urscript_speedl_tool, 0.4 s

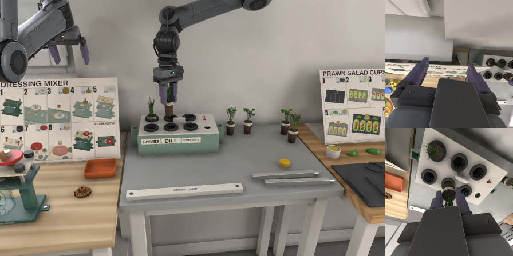R -83 418 1067, 0 100 0, 77 0 64, 32. L -429 285 1112, 0 94 34, 100 0 0, 94. Base. Camera 617, 0 45 89, 100 -1 0

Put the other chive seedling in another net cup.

speedl(in_tool([0.057, -0.141, 0.054, 0.00, 0.00, 0.00]), a=5) # right
rq_move(173) # right
speedl(in_tool([0.000, 0.000, 0.000, 0.00, 0.00, 0.00]), a=5) # left
rq_move(0) # left
set_base([0.000, 0.000, 0.000])
